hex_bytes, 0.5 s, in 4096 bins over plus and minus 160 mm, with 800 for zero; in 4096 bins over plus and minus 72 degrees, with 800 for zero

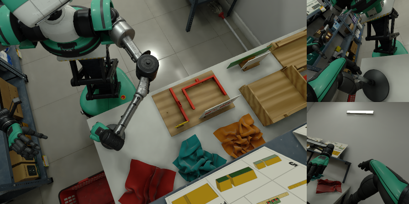R -468 747 82, 78 52 -35, 31 -80 -52, 96, tips 15 -12 123, 21 106 124, 4 106 125, -13 107 122, -28 104 102. L -225 839 142, 1 100 -1, 86 -1 -51, 17, tips 14 -30 124, 23 -62 125, 6 -62 124, -10 -42 56, -22 -42 51. Base. Camera 1791, 0 94 33, 100 0 0

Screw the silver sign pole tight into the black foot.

8008008008008008000008008008008008008008008008008008008008008008007F780C7FF7FB806209BA280D7FC8008017F080080D7E881080580D843811816852800800800
